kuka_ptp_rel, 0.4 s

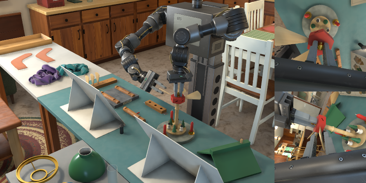R joints 64 6 -79 73 -21 19 -67, 548 209 221, -3 99 -15, 57 -11 -81, 20. L joints 118 35 -126 99 -67 20 30, 544 312 235, 0 0 -100, 86 -51 0, 15. Torso joints 727. Base. Camera 1530 1144 912, -58 -67 -46, -75 66 -1

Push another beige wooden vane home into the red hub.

R: PTP_REL {A1 1.22, A2 7.93, A3 0.50, A4 7.14, A5 -2.55, A6 1.12, A7 0.76}
L: PTP_REL {A1 -0.01, A2 -0.05, A3 0.01, A4 -0.01, A5 -0.01, A6 0.01, A7 0.03}
L: GRIP(0.0)
